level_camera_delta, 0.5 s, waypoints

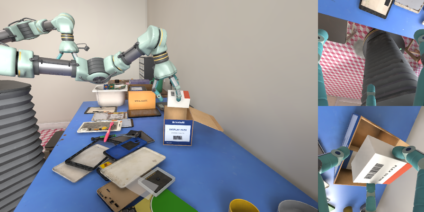R 58 170 698, 31 94 11, 95 -30 -8, 79, tips 0 -48 146, 41 23 146, -42 24 147. L -482 93 954, 0 100 0, 86 0 -51, 142, tips 0 82 147, 71 -41 147, -71 -41 147. Camera 340, 1 30 96, 100 -2 0

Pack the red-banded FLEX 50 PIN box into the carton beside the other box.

R495518501501500496485t500500500i490499499m511498498 L500500500500500500500
